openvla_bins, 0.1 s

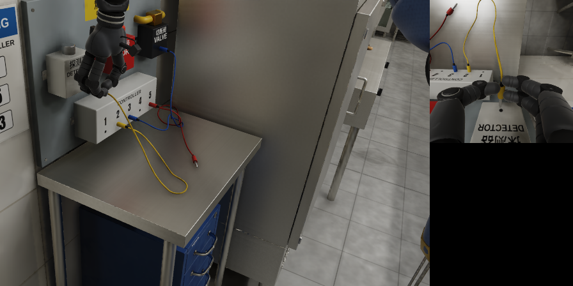R -285 -131 1040, -26 80 54, -44 40 -80, 3, tips 0 -14 159, 15 10 160, -15 14 161. Base. Camera 701, 13 -86 -50

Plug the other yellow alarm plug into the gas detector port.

126 128 128 128 125 127 0 128 128 128 128 128 128 128 128 128 128 128 128
